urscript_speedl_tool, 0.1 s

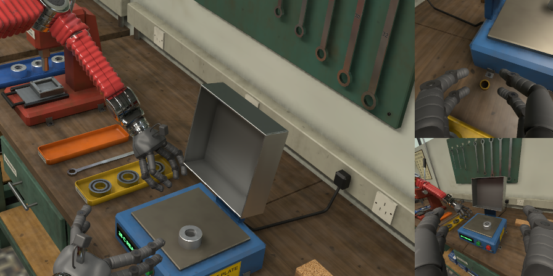R -93 774 825, 44 7 90, 90 6 -44, 126, tips 18 -74 147, 18 74 147, -18 74 147, -18 -74 147. L -16 1051 1349, 59 70 -41, -57 0 -82, 50, tips 18 33 147, 18 -33 147, -18 -33 146, -18 33 147. Camera 1124, 4 56 83, 100 -8 0

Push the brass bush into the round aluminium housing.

speedl(in_tool([0.000, 0.000, 0.000, 0.00, 0.00, 0.00]), a=5) # right
rq_move(0) # right
set_thumb([0.000, 0.000, 0.000]) # right
set_index([0.000, 0.000, 0.000]) # right
set_middle([0.000, 0.000, 0.000]) # right
set_ring([0.000, 0.000, 0.000]) # right
speedl(in_tool([-0.009, 0.001, 0.054, 0.00, 0.00, 0.00]), a=5) # left
rq_move(176) # left
set_thumb([0.000, 0.000, 0.000]) # left
set_index([0.000, 0.000, 0.000]) # left
set_middle([0.000, 0.000, 0.000]) # left
set_ring([0.000, 0.000, 0.000]) # left
